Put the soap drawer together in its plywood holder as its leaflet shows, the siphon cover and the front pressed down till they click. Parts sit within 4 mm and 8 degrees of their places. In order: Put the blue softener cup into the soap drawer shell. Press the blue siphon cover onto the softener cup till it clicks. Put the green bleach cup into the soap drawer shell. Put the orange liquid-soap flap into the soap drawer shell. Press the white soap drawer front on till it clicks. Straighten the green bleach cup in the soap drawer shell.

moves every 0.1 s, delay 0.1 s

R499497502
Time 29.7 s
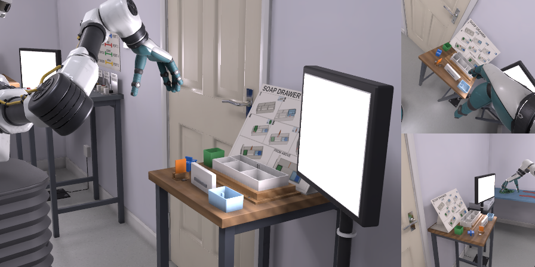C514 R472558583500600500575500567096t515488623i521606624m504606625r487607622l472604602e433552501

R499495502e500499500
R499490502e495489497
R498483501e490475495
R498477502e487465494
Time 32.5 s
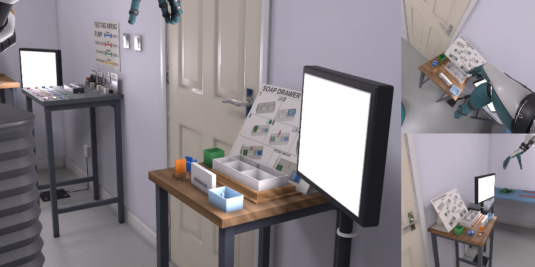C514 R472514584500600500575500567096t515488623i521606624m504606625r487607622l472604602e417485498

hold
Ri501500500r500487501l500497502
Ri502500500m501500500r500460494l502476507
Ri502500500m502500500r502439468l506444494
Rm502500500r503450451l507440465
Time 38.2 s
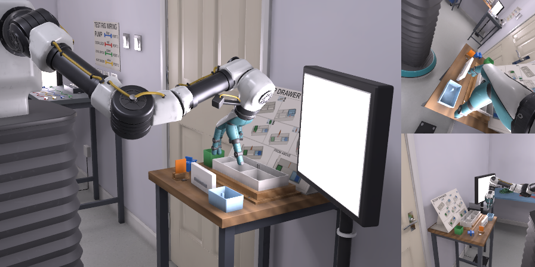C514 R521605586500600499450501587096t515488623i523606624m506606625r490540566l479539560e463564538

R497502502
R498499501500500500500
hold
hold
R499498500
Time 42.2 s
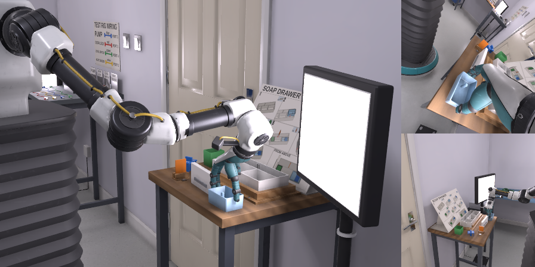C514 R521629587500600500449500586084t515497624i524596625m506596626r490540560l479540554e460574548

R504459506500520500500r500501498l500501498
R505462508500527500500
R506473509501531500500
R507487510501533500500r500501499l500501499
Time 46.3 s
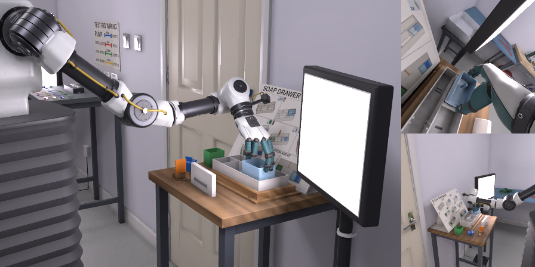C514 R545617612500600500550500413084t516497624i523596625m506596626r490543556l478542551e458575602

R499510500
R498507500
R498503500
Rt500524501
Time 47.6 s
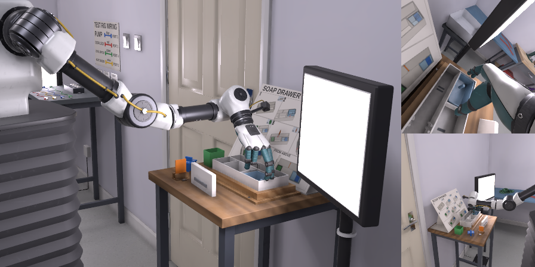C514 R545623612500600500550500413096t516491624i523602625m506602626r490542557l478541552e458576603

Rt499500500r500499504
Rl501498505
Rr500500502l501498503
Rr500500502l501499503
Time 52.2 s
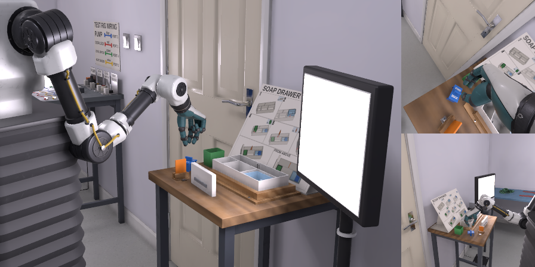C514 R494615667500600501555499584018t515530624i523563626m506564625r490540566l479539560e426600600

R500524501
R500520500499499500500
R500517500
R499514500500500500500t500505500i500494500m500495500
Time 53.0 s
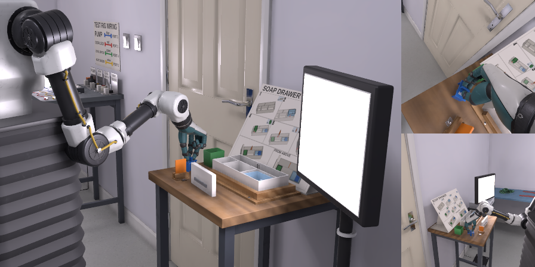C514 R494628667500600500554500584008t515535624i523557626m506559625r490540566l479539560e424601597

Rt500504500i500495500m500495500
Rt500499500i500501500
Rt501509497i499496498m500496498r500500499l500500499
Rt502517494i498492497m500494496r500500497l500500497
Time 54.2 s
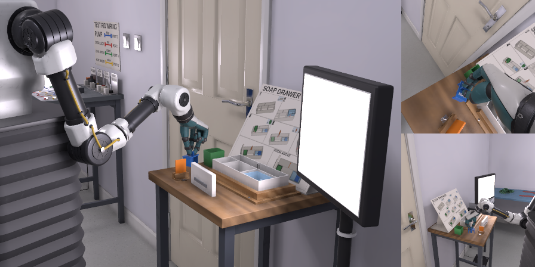C514 R497621664500600500557500582001t515538624i523553626m506554625r490540560l479540554e428601596

R536472461500509500500r500501498l500501498
R540483456500510500500
R541493453500511500500
R542498452500511500500r499501499l500501499
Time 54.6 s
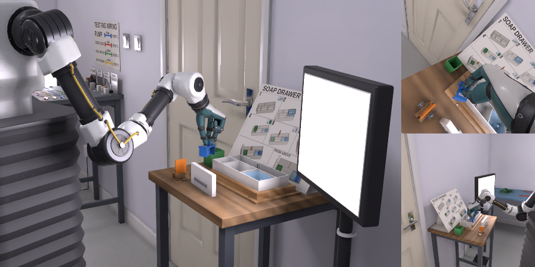C514 R512610648500600500566500575001t515538624i523553626m507554625r490540557l479541552e445596579

R543498452500511500500
R544499452500512500500
R544500452500512499500r500502500
R542501455500511499500
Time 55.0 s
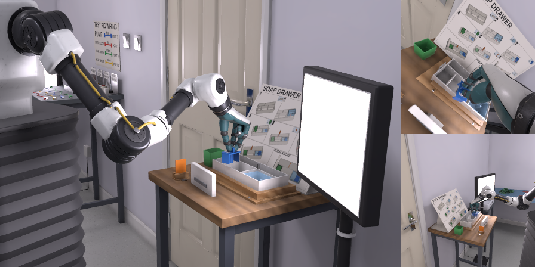C514 R530610629499600500577501563001t515538624i523553626m507554625r490541556l478542551e458584557

R538500458500510499500
R529500467500508500500
R520499478500505500500
R509500490
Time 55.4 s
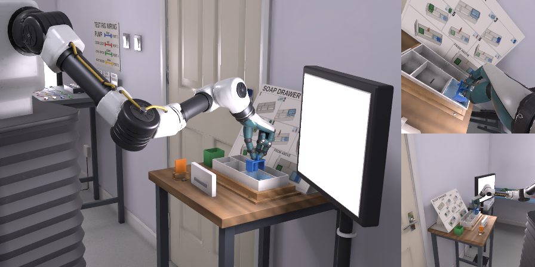C514 R545611612500600500585500552001t515538624i523553626m507554625r490543556l478542551e464572546

R502500497499501499500
hold
hold
hold
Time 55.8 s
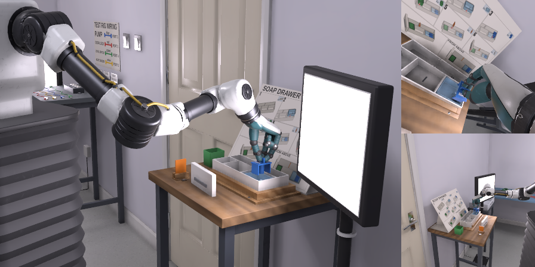C514 R548612609500600500587500550001t515538624i523553626m507554625r490543556l478542551e465571545

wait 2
R499499502
hold
R499498501
Rt504522491r500500499
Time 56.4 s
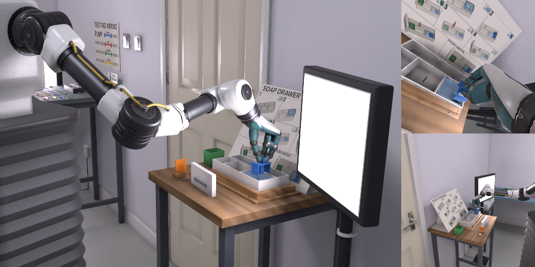C514 R548612609500600500587500550001t515538624i523553626m507554625r490543556l478542551e465572546

hold
hold
R498500500502502499500
R498503499503503498500
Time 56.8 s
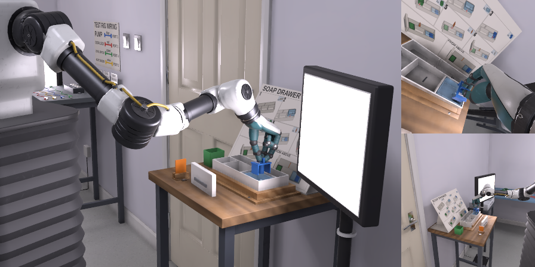C514 R548612609500600500587500550001t515538624i523553626m507554625r490543556l478542550e465571546

R498506499502502498500
R499508500
R499510500
R499511501
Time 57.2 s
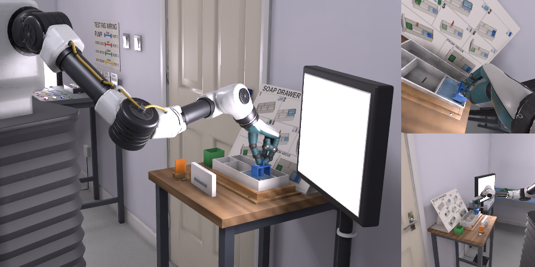C514 R548614609502600502588497548001t515538624i523553626m507554625r490543556l478542550e463572544

R499510501
R499508501
hold
R499500500
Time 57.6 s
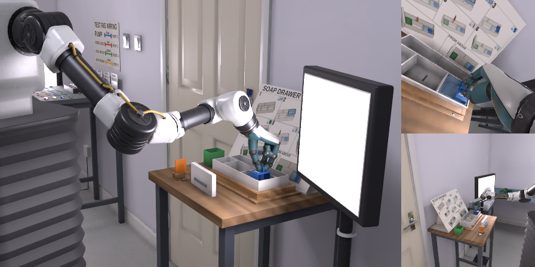C514 R548619609502600502588497548001t515538624i523553626m507554625r490543556l478542550e462575546

R499498500
hold
hold
R499503501
R499508501
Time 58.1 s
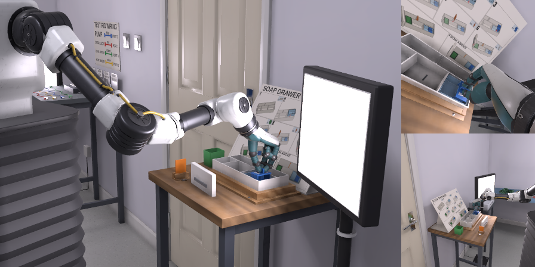C514 R548620609502600502588497548001t515538624i523553626m507554625r490543556l478542550e461575546

R499510501
R499508500
R499507500
R499507500
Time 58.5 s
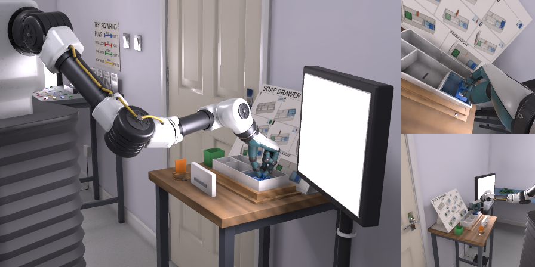C514 R548624609502600502588497548001t515538624i523553626m507554625r490543556l478542550e460577548

R498507500
R498508500
R499508500
R499507500
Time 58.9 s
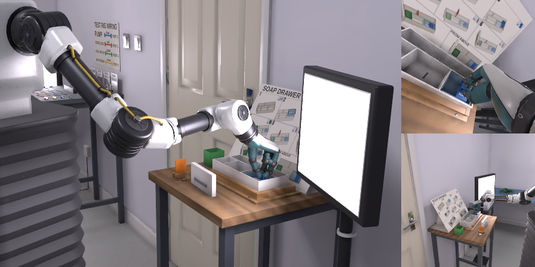C514 R548624609503600503588496548000t515538624i523553626m507554625r490543556l478542550e460578549

R498504500
R498499500
R498495501t503521492m499491496
R498492501
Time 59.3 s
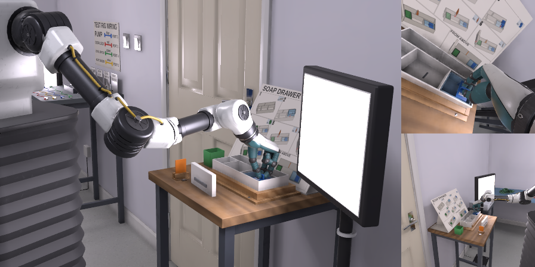C514 R548624609502600502588497548000t515538624i523553626m507554625r490543556l478542550e460578548

R498492501
hold
R499497501
hold
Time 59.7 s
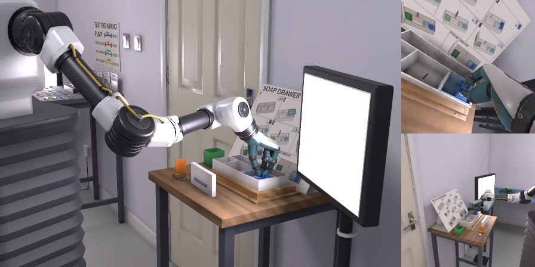C514 R548623609502600502588497548001t515538624i523553626m507554625r490543556l478542550e461577547

hold
hold
R499501500
R499504500t502516494i498491496m499493497
Rt501505498i500497499m500498499
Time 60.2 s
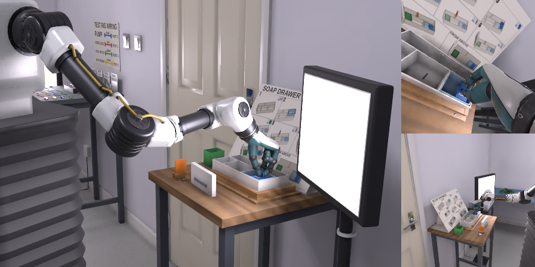C514 R548623609502600502588497548001t515538624i523553626m507554625r490543556l478542550e461577548

R499500501t500499500i500501500m500501500
Rt500497500i500503500m500503500
Rt500496500i499505500m500505500
Rt500494500i500509500m500506500r500500503l500499504
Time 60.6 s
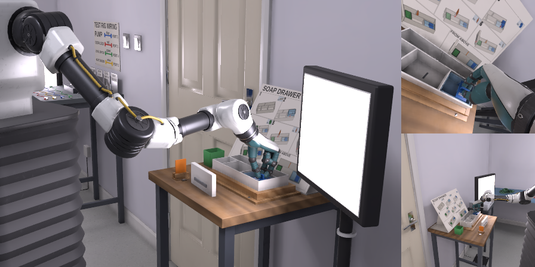C514 R548624609502600502588497548005t515535624i523555626m507556625r490543556l478542550e460578548

Rt500497500i500506500r500499504l500499503
Rr500498507l501498506
Rt500501500r500499504l500499502
Ri500499500r500501504l500500502
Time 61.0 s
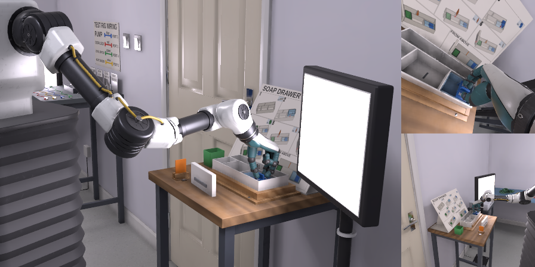C514 R548624609502600502588497548016t515531624i523562626m507561625r490541560l478540554e460578548

Rr500500502l500500502
Rr500500502
hold
Rr500499501l500500502
R499492500t500489500i500512500m499511500r500499501
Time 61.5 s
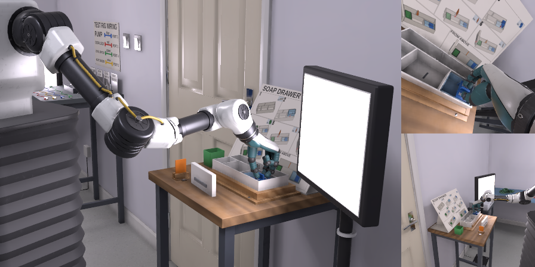C514 R548624609502600502588497548015t515532624i523561626m507562625r490541565l478540558e460578548

R499482500t500477500i500524500m499523500r500499501
R495477509500495500500l501499501
R488482524500485500500
R482490538500476500500
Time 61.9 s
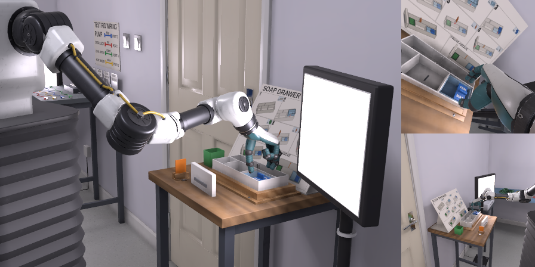C514 R547618611502600502586497552057t515511625i523583626m506583626r490540566l479539560e462575547

R478495547499471500500
R477497551499469500500t500499500m500501500
R477498552500467500500
R476499552500467500500
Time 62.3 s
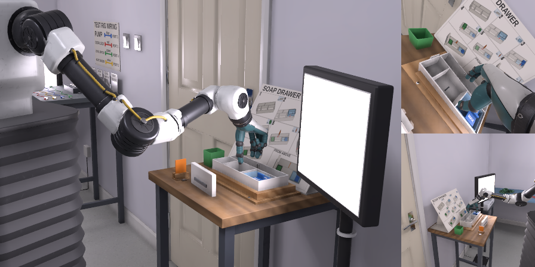C514 R538617630501600502558498581061t515509624i523585626m506585626r490540566l479539560e462580558

R476499552499467500500
R476498551499467500500
R477498550499468500500
R476498551500468500500
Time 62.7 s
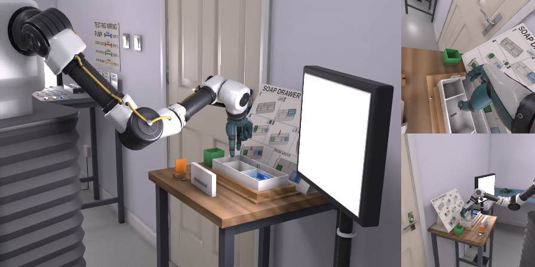C514 R529617650500600501515499599062t515508624i523585626m506585626r490540566l479539560e463583579

R476498552500467499500
R476497549499468499500
R478497546499471500500
R481498538499476500500
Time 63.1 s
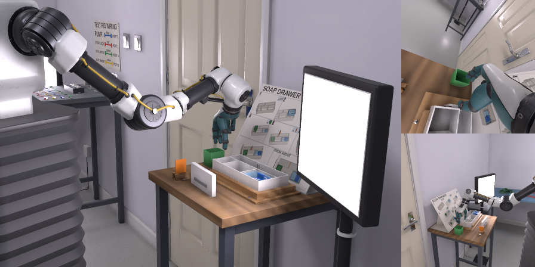C514 R520617671500600500470500595062t515508624i523585626m506585626r490540566l479539560e464578604

R486498527500482500500
R491498515500489499500
R496497506
hold
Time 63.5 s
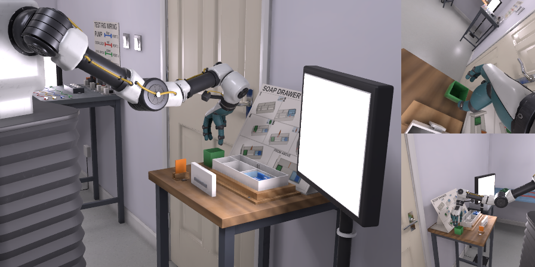C514 R515617682500600500450500586062t515508624i523585626m506585626r490540566l479539560e464567619

hold
hold
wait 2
R497498500
R497498499
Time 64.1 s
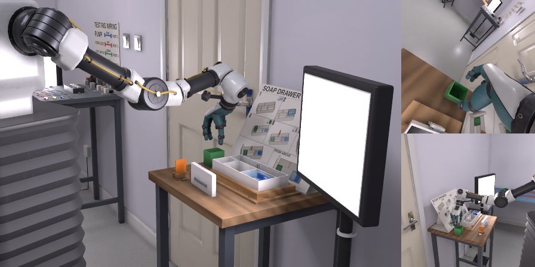C514 R515617681500600500450500586062t515508624i523585626m506585626r490540566l479539560e464567619

hold
hold
hold
R498506500
R498513500
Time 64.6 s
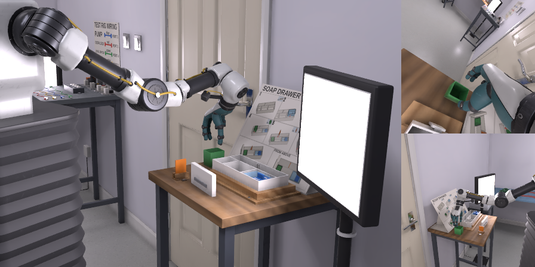C514 R515617681500600500450500586062t515508624i523585626m506585626r490540566l479539560e464568619

R498516500
R499513499
R499512499
R498510499t500506500i500496500m500494500
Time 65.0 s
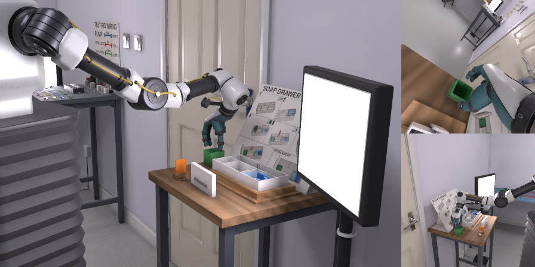C514 R515623681500600500450500586062t515508624i523585626m506585626r490540566l479539560e464567620

R498506500t500512500i500490500m500488500
Rt500512500i500489500m500488500
Rt500511500i500488500m500489500
Rt500502499i500499499m500498499
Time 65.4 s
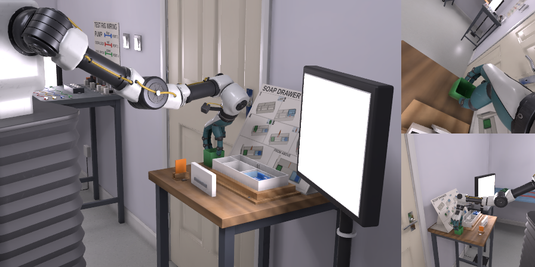C514 R515627681500600500450500586045t515516625i523577626m506576626r490540566l479539560e464566620

Rt501512498i500497499m500496498r500501498l500501498
Rt502521496i499494498m500492497r500500497l501500497
Rt501522496i499491499m500490497l501500497
Rt501522495i499488498m500487496r500500497l501500497
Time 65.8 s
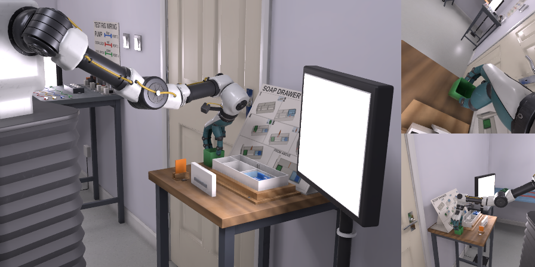C514 R515627681500600500450500586043t515517624i524576625m506576625r490540564l479539558e464566620

Rr500500497
R499493498r500500497l500500498
R500485495r500500497l500500498
R502475487
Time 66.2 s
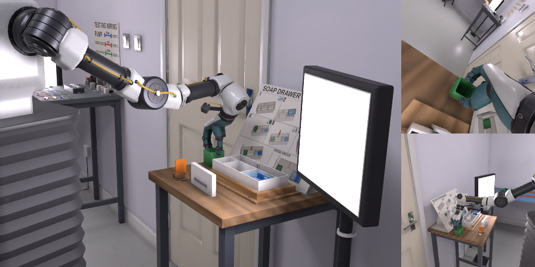C514 R515626681500600500450500586043t515518624i524575625m506575625r491540561l479539555e464567620

R504468477r500501497l500501498
R508466466
R510468457
R512475453r499501499l500501499
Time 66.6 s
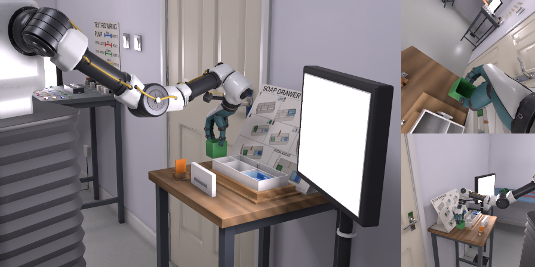C514 R518615673501600500450500586042t515518624i524575625m506575625r491541558l479540553e465571612

R512486452500500501500
R510496458
R507501469r500501499l500501499
R503502483
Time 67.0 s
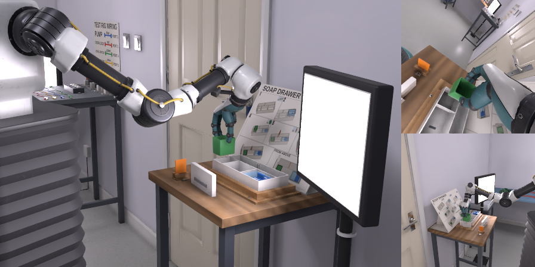C514 R523609654500600500450500587042t515518624i524575625m506575625r490541557l478541552e470573596

R500502493
hold
R499499500
hold
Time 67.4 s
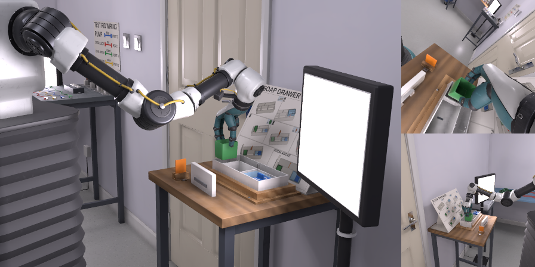C514 R524610650500600500450500586042t515518624i524575625m506575625r490542556l478542551e471574592

hold
hold
R498499499
R498501499
R498504499500501500500
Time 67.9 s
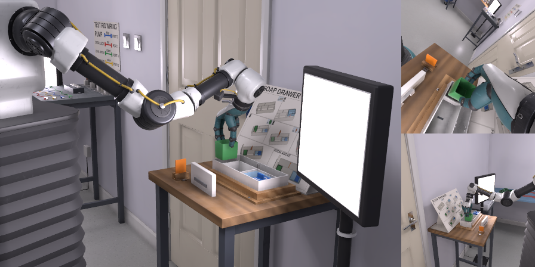C514 R524611649500600500450500586042t515518624i524575625m506575625r490542556l478542551e471573592

R498506499
R498511499
R498514500
R498517500
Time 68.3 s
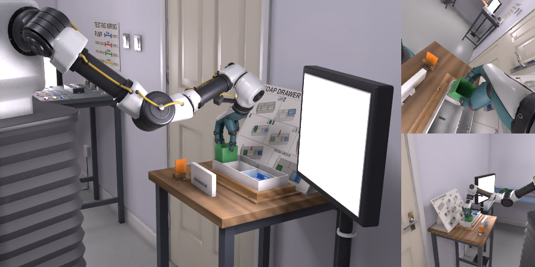C514 R524615649500600500451500587042t515518624i524575625m506575625r490542556l478542551e470574592

R498516500500500499500
R498514499
R499510500
R499505500
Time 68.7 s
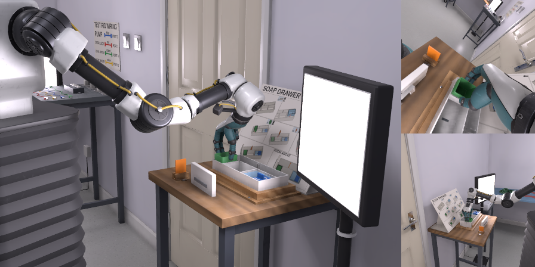C514 R524622649500600500451500587042t515518624i524575625m506575625r490542556l478542551e469576593

hold
hold
Rt501511498i500495499m500494499
Rt500501500i500499500m500499500
Rt500498500i500502500m500502500
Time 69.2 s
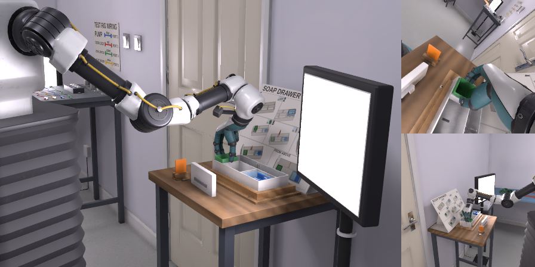C514 R524623649500600500451500587043t515517624i524575625m507575625r490542556l478542551e469576593

Rt500497500i500505500m500505500
Rt500495500i500507500m500507500r500499502l500499501
Rt500495500m500508501r500497503l500500503
Rt500498500m500505500r500499506l500499503
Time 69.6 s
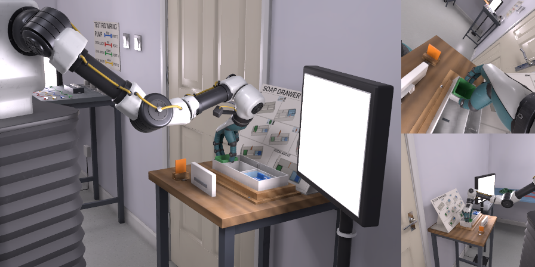C514 R524623649500600500451500587051t515513624i524580625m507579625r490542556l478542551e469576593

R498497500m500501500r500499504l501498506
Rr500500503
Rm500499500r500500502l500500503
Rr500500502l500500502
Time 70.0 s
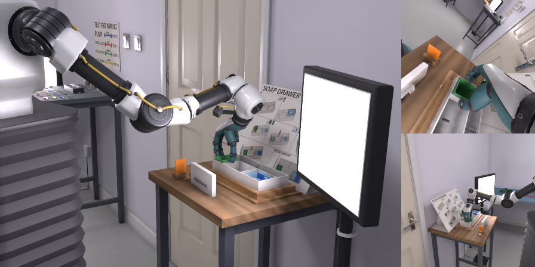C514 R524623649500600500451500587057t515511624i524583625m507583625r490540562l479539557e469576593

Rr500500502
Rr500500502
R499496500t500506500i500494500m500494500r500500502
R498487500t500512500i500488500m500488500
R496478499t500512500i500488500m500488500
R483478498501500498500t500511500i500487500m500488500
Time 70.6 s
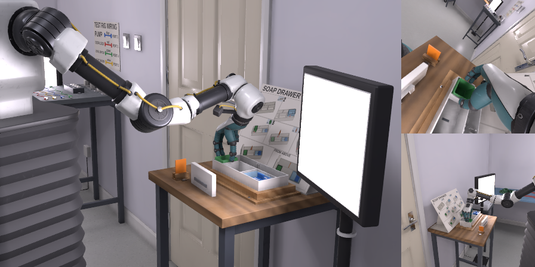C514 R524621649500600500451500587046t515516624i524577626m507577625r490540565l478539559e469576593

R468484496502500496500t500510500i500494500m500495500
R454491494503500495500t500503500i500494500m500495500
R447495493503501495500t500503500m500496500
R444498494504501495500t500502499i500497499m500498499
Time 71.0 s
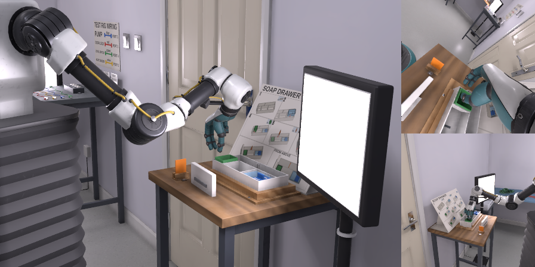C514 R514615648506600502451501587023t515528624i524565626m507566625r490540566l478539559e464582581

R445499494504500495500t501510497i499494498m500495498r500501498l501500499
R452499495503500495500t500502500i500498500m500499500r500501500l501500500
R463500497502500496500t500507498i499497499m500496499r500500499l500500499
R478499499t501511496i499495498m499494498r500500497l500500497
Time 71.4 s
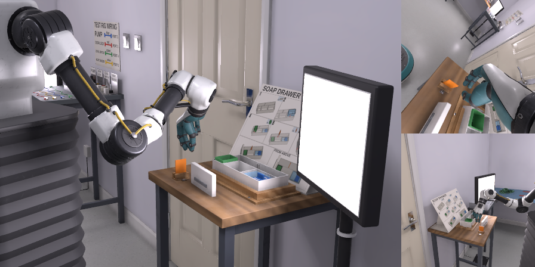C514 R493614646514599507451500587012t516534623i523560624m507562624r490541565l479539559e453590565

R491499500t500497501i500503501m500502501r500500501l500500501
Rm500504502
Rr500500502l500500502
Rr500500501
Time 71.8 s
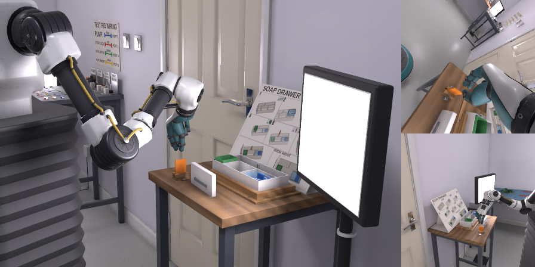C514 R487615645515599508452500587012t516534623i523561625m506562625r490540565l479539559e449591562

hold
hold
R499499501
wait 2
R500507501501499500500
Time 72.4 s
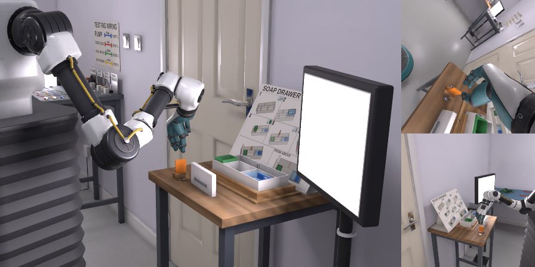C514 R487615645515599508451500587017t515531624i523563626m506563625r490540566l479539559e449591562

R500515501501498500500
R500518501
R499515501500499499500
R499512501
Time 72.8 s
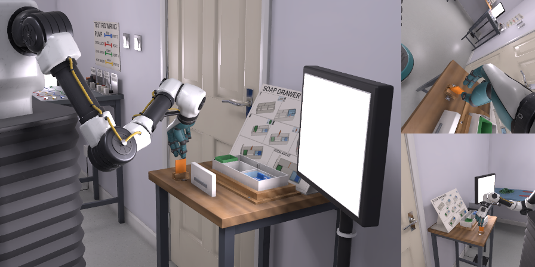C514 R488621645515599509450499587017t515531624i523563626m506563625r490540566l479539559e447593563

R499510500t500505500i500494500m500495500
R499507500
Ri500493500m500495500
Rt500504500i500493499m500495500
